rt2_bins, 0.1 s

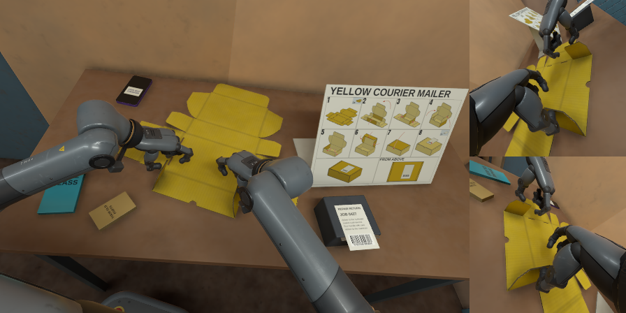R 481 -180 74, 7 8 -99, 64 76 11, 28, tips 19 16 107, 27 78 109, 6 44 75, -13 40 67. L 482 -2 72, 7 -8 -99, -63 77 -11, 27, tips 19 -17 107, 27 -78 109, 6 -44 75, -13 -40 66. Base. Camera 128 -215 654, 60 8 -80, 27 -96 11

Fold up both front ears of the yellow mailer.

0 129 134 123 129 127 124 180 127 128 128 128 128 128 128 128 128 128 128 128 128 122 124 127 128 132 180 127 129 129 128 128 128 128 128 128 128 128 128 128 128 128
